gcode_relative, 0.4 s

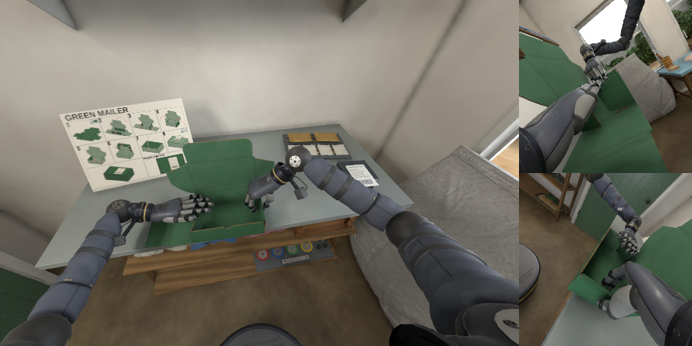R 492 -72 894, 1 4 -100, 0 100 4, 13, tips 15 33 124, 23 61 125, 7 61 125, -10 42 57, -22 42 52. L 499 157 844, -6 -60 -80, -4 80 -60, 26, tips 46 -107 74, 26 -144 97, 4 -153 102, -18 -145 98, -39 -121 86. Base. Camera 125 -14 1427, 70 -11 -70, -16 -99 0

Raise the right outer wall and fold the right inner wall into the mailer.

T1 G91 G1 X-0.2 Y-1.2 Z5.3 A6.8 B0.1 C-0.1 S0.4
T2 G91 G1 X0.0 Y0.0 Z0.0 A0.0 B0.0 C0.0 S31.1
T2 M100 (thumb) 1.2 0.2 -0.4
